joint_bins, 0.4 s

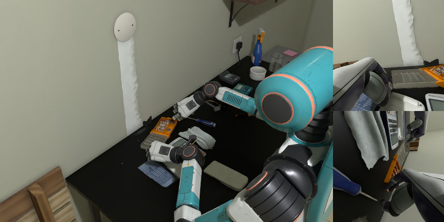R joints 45 34 -27 69 70 -56 -101, 697 -280 27, 67 -16 -72, 8 99 -15, 28, tips 15 25 122, 23 66 123, 6 70 123, -9 31 78, -18 32 70. L joints 36 11 -57 92 -34 -71 102, 618 -18 29, 61 -22 -76, -73 -52 -44, 0, tips 22 -45 80, 18 -50 120, 6 -36 87, -9 -31 78, -20 -32 71. Torso joints 339. Camera -84 690 959, 54 -60 -59, -75 -66 -1

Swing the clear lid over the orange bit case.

128 128 128 128 128 128 128 88 128 128 128 128 131 128 128 128 128 128 128 128 128 128 128 141 119 132 138 139 110 109 0 128 128 128 128 128 128 128 128 128 128 128 128 128 128 128 128
